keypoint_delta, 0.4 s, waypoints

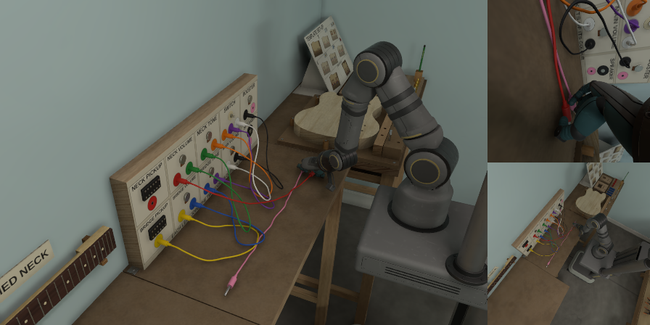R 212 794 1178, 20 82 54, -87 -11 48, 15, tips 14 20 90, 14 59 92, 6 36 62. Base. Camera 797, -1 53 84, 100 2 0

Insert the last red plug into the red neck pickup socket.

R500500500496498502505500497t501502500i501496500m500501499 B500500500
